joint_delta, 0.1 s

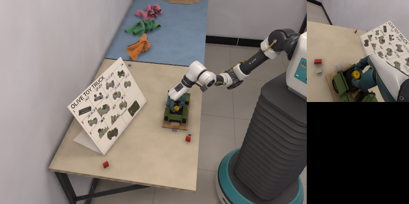R joints 18 26 114 17 -91 19, 497 -356 889, 0 0 -100, 98 -20 0, 23, tips 15 27 125, 24 65 126, 6 65 126, -10 40 66, -22 39 59. Torso joints 311. Base. Camera 1146 373 1877, -41 -59 -70, -82 58 -1

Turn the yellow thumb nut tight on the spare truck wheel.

R496507504512505504483t500506499i499497499m500497499r500500501l500500500 B500500500
